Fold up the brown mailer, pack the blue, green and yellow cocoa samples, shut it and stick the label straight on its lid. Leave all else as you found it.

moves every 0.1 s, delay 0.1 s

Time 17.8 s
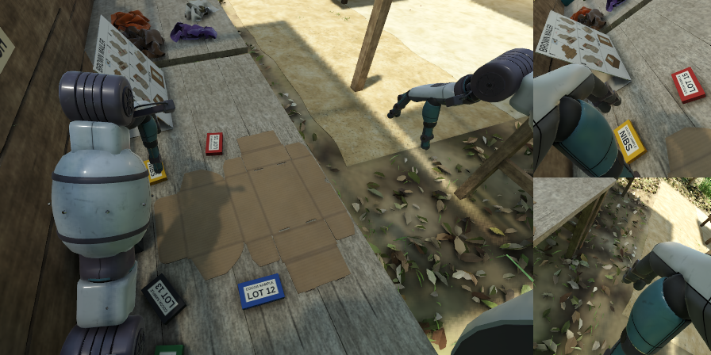C552 R601626392500600500468500595119t521486652i530630654m506630655e663565266 L426620365500600500532500405119t521513652i530370654m506370654e425641257 E481552

hold
R500496500 L500496500
R500487501501500500500e498503498 L500486501501500500500e503489501
R499476502e496501497 L499474501e506477500
R499467502502500501500e496493498 L499465501502500501500e506468499
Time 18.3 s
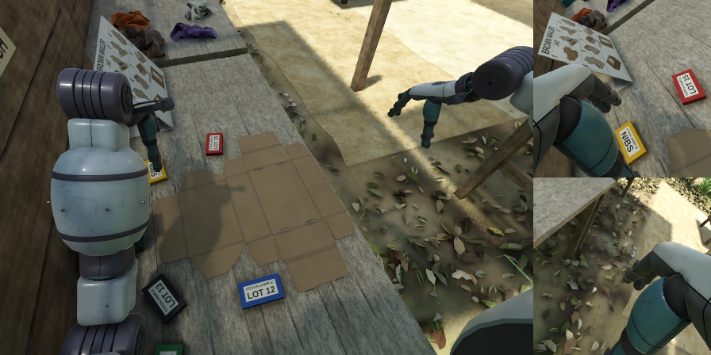C552 R600624394500600502468498595119t521486652i530630654m506630655e662570267 L426617367500600501532501405119t521513652i530370654m506370654e425640259 E481552

R499468500e497486498 L500467500e505468499
R500472499e498484498 L500472500e504470497
R500475500e498482499 L500474501e504470496
R500479500e498482499 L500479500e504472492
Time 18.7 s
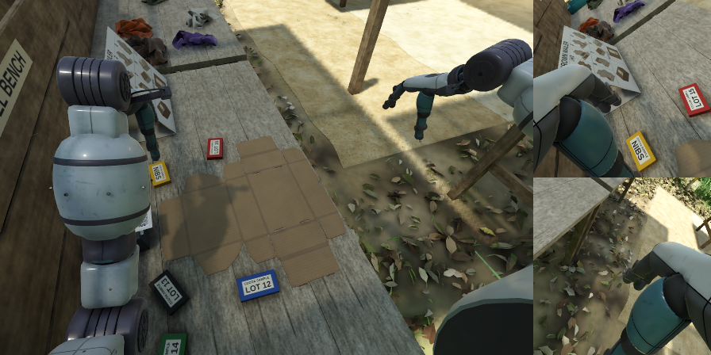C552 R597624401499600503468497595119t521486652i530630654m506630655e659575273 L423616375499600502532502405119t521513652i530370654m506370654e425639266 E481552

R500480500e498483499 L501481499e505472491
R500485499e496487499 L501487498e506474488
R501493498499500499500e494494498 L501495498499500499500e507476485
R501505497498500499500 L500507498498500499500e507488488
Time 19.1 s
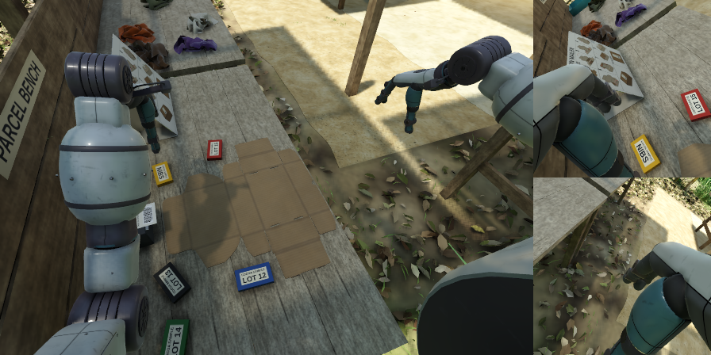C552 R594628411500600502468498595119t521486652i530630654m506630655e654581283 L420621384499600501532502405119t521513652i530370654m506370654e423639271 E481552

R500508498 L500510499
hold
hold
hold
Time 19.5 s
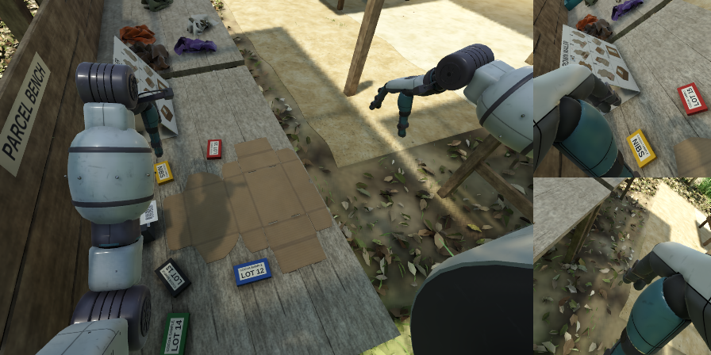C552 R594632411500600500468500595119t521486652i530630654m506630655e652583284 L420625385500600500532500405119t521513652i530370654m506370654e424640270 E481552

hold
E498508
R500498501500500500500 E493529
E488555
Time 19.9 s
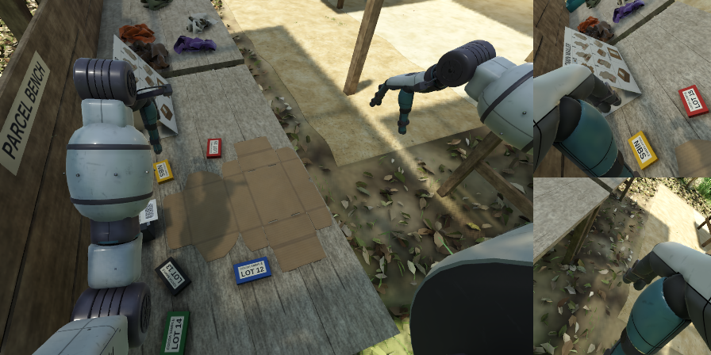C553 R593631412500600501467499595119t521486652i530630654m506630655e652582285 L419624385500600500532500405119t521513652i530370654m506370654e424640271 E481552

E485569
E486561
hold
hold
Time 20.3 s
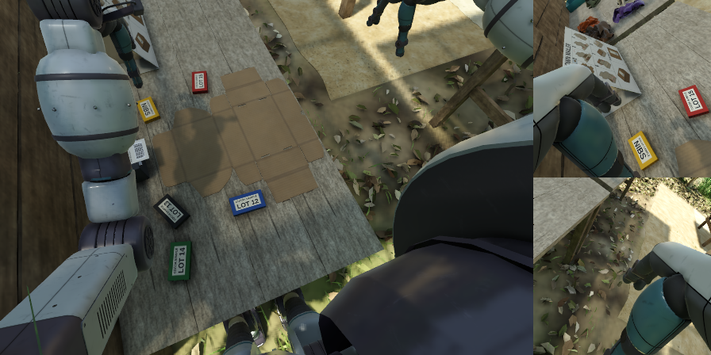C568 R582626422500600500462500592119t521486652i530630654m506630655e648577298 L410619384500600500538500407119t521513652i530370654m506370654e421634270 E477568

hold
hold
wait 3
E493497
E471488
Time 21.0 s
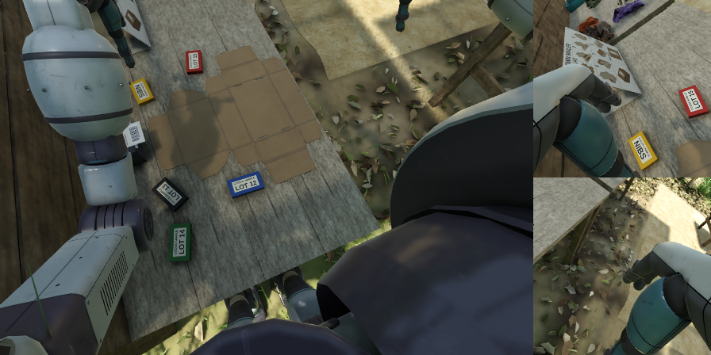C569 R580625423500600501461500592119t521486652i530630654m506630655e648577300 L408619384500600500539500408119t521513652i530370654m506370654e421634270 E477569

E438475
E403460
E374449
E358442
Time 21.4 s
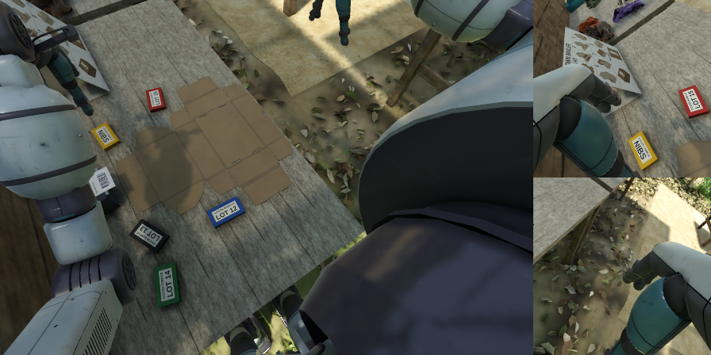C562 R517628437500600501434500575119t521486652i530630654m506630655e620579341 L366621347500600500565500424119t521513652i530370654m506370654e413636243 E459561

E356442
E370447
E397459
E434473
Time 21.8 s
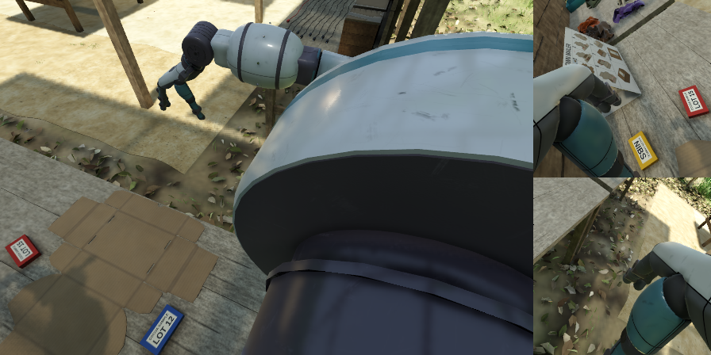C549 R406632415500600500405500530119t521486652i530630654m506630655e544584387 L324626259500600500595500469119t521513652i530370654m506370654e419641195 E427549

hold
hold
hold
hold
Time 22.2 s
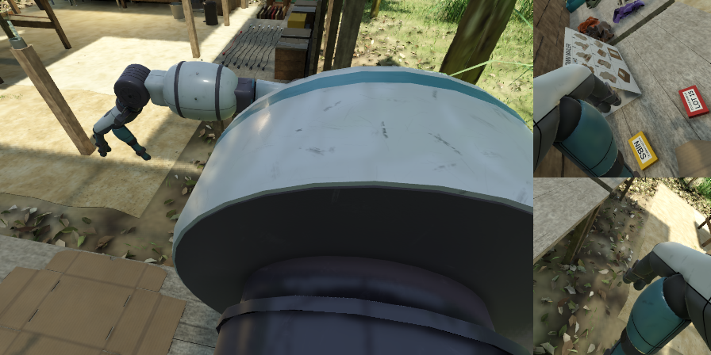C546 R385633402500600500402500519119t521486652i530630654m506630655e525585391 L322627238500600500598500481119t521513652i530370654m506370654e424642185 E420546

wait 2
E501500
E513500
E536500
E569500
E602500
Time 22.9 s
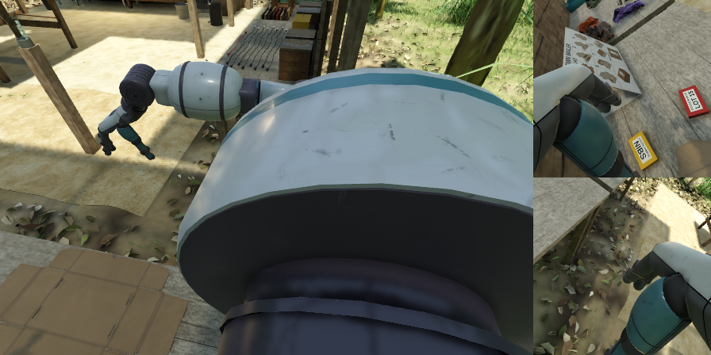C546 R397633409500600500403500525119t521486652i530630654m506630655e536585388 L323627250500600500597500474119t521513652i530370654m506370654e421642190 E424546

E630500
E651501
E662501
E663500
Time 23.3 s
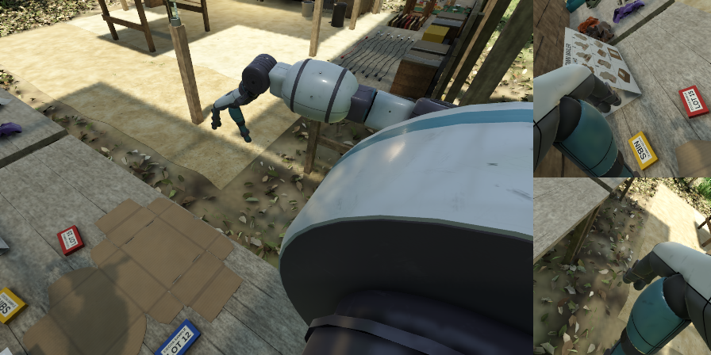C546 R500633435500600501428500570119t521486652i530630654m506630655e610585348 L357627333500600500571500430119t521513652i530370654m506370654e413642233 E454546

E653500
E633500
E605500
E570500
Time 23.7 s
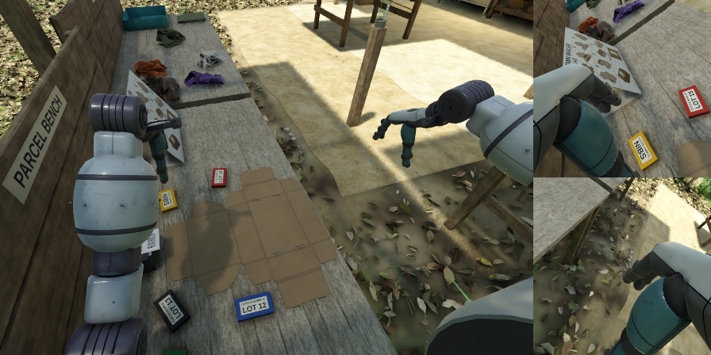C546 R620633394500600501482500598119t521486652i530630654m506630655e659585259 L444627394500600500517500401119t521513652i530370654m506370654e431642280 E489546

hold
hold
hold
hold
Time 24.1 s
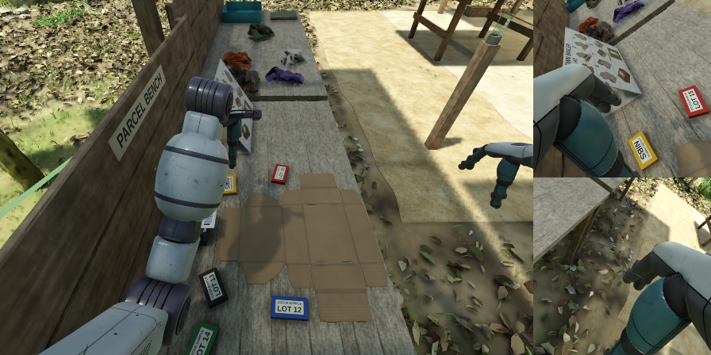C546 R648633369500600500500500600119t521486652i530630654m506630655e662585230 L475627401500600500499500400119t521513652i530370654m506370654e442642291 E500546

hold
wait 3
B499499501
B499497501
B498496502
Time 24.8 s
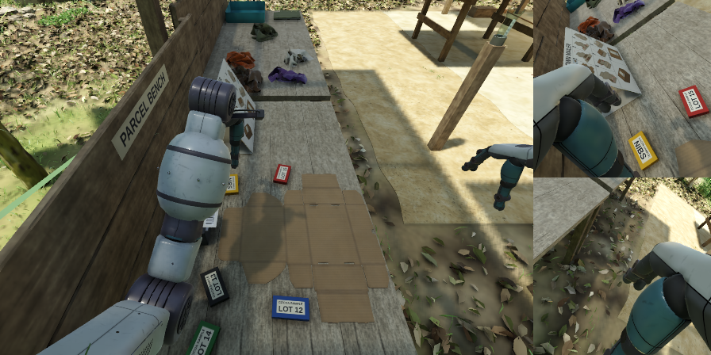C546 R648633369500600500500500600119t521486652i530630654m506630655e662585229 L475627401500600500499500400119t521513652i530370654m506370654e442642291 E500546

B497495502
B496494503
B496492503
B496491503
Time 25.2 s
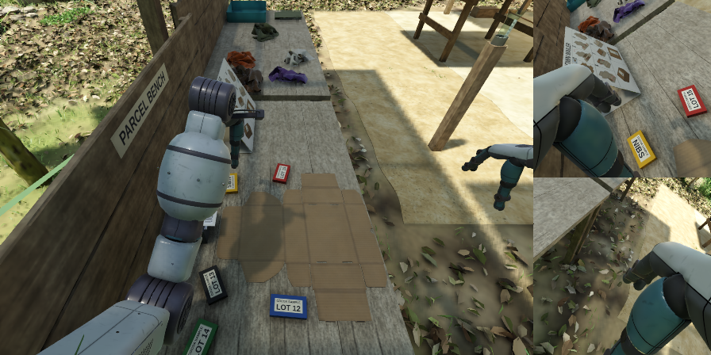C546 R648633369500600500500500600119t521486652i530630654m506630655e662585229 L475627401500600500499500400119t521513652i530370654m506370654e442642291 E500546

R501500500 B495491504
B495491504
B495491505
B495490504
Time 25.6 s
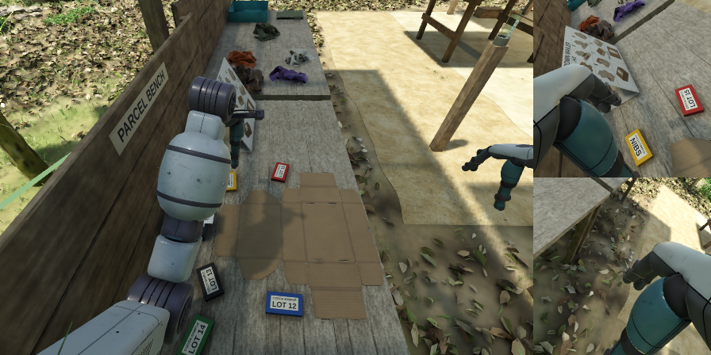C546 R648633369500600500500500600119t521486652i530630654m506630655e662585229 L475627401500600500499500400119t521513652i530370654m506370654e442642291 E500546

B495490504
B495490504
B495491504
B495491504
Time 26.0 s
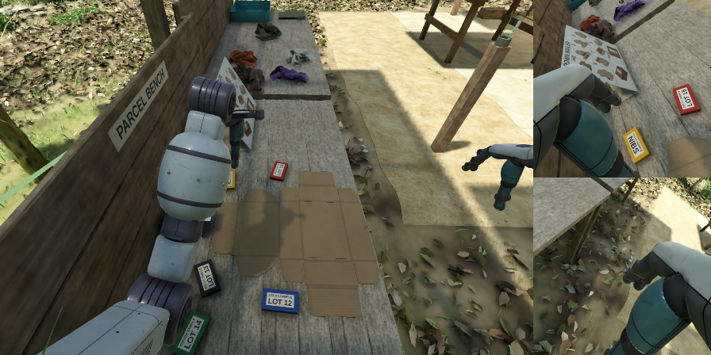C546 R648633369500600500500500600119t521486652i530630654m506630655e662585229 L475627401500600500499500400119t521513652i530370654m506370654e442642291 E500546

B496492503
B496493503
B497495503
B498496502
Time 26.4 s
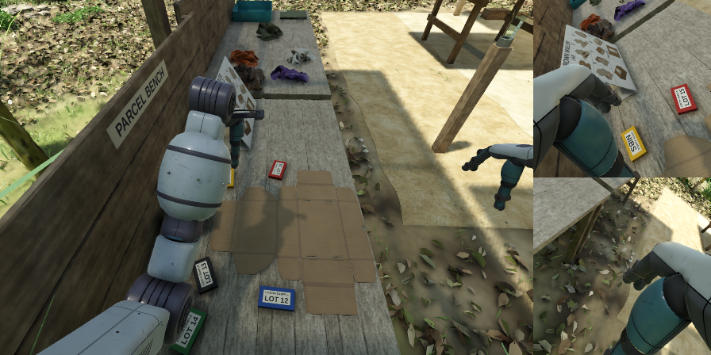C546 R648633369500600500500500600119t521486652i530630654m506630655e662585229 L475627401500600500499500400119t521513652i530370654m506370654e442642291 E500546

B498497501
B499498501
hold
hold
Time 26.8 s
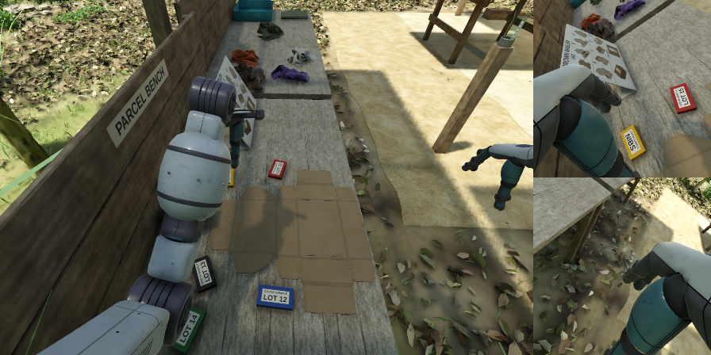C546 R648633369500600501500499600119t521486652i530630654m506630655e662585229 L475627401500600500499500400119t521513652i530370654m506370654e442642291 E500546

hold
hold
hold
hold
hold
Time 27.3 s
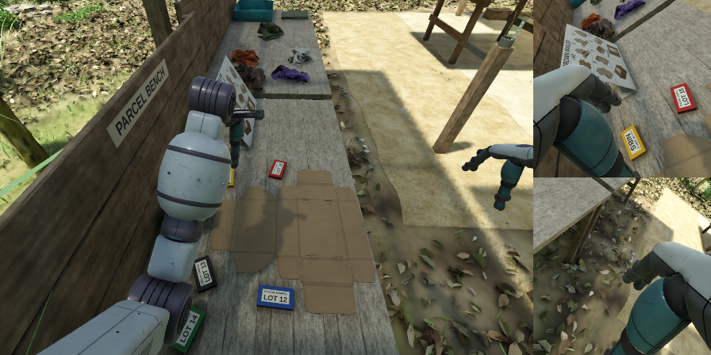C546 R648633369500600500500500600119t521486652i530630654m506630655e662585229 L475627401500600500499500400119t521513652i530370654m506370654e442642291 E500546

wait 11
B498500500
B491499500
B477498500
B462496500
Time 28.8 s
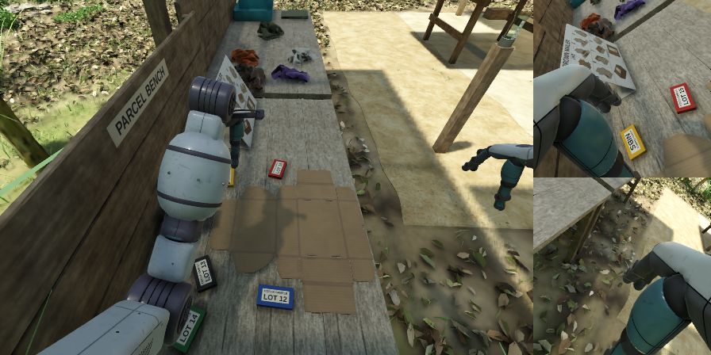C546 R649634368500600500500500600119t521486652i530630654m506630655e662585226 L475627401500600500499500400119t521513652i530370654m506370654e442642288 E500546

B449495499
B440494499
B435494499
B435494499
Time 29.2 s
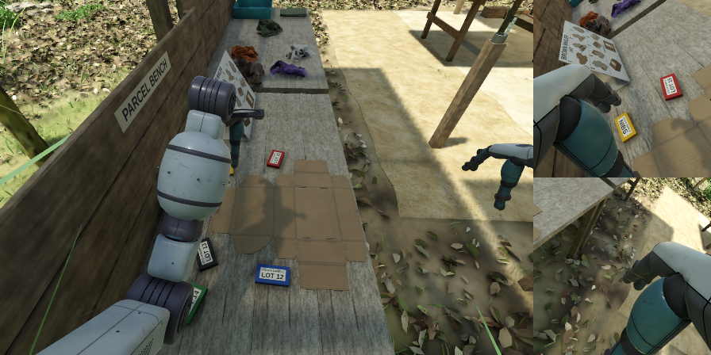C546 R648633369500600500500500600119t521486652i530630654m506630655e662585226 L475626401500600500499500400119t521513652i530370654m506370654e442642288 E500546

B438494499
B445494500
B456495500
B470497500
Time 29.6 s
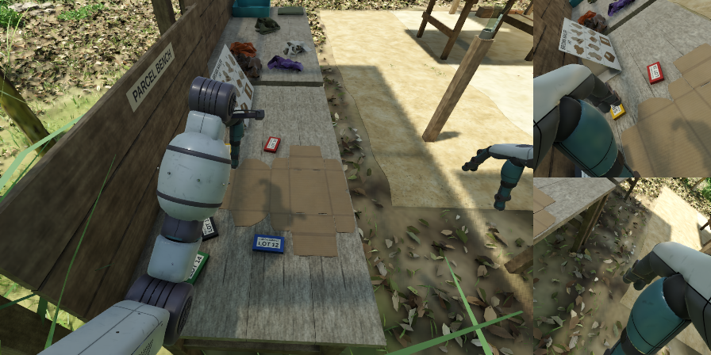C546 R648633369500600501500499600119t521486652i530630654m506630655e662585228 L475626401500600500499500400119t521513652i530370654m506370654e442642290 E500546

B485499499
B496499500
B501498501
B501495502
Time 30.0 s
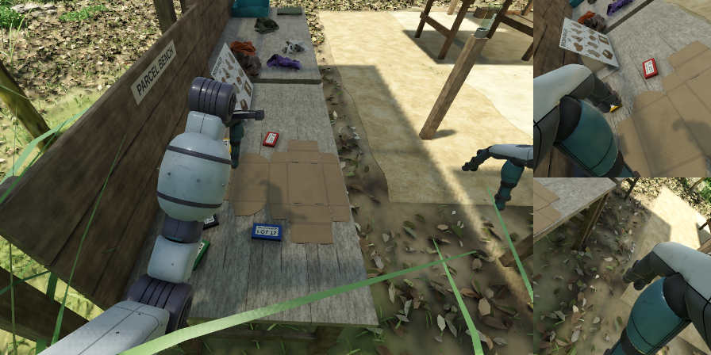C546 R649633369500600501500499600119t521486652i530630654m506630655e662585230 L475627401500600501499501400119t521514652i530370654m506370654e442642292 E500546

B499492503
B497489503
B497486504
B497484505
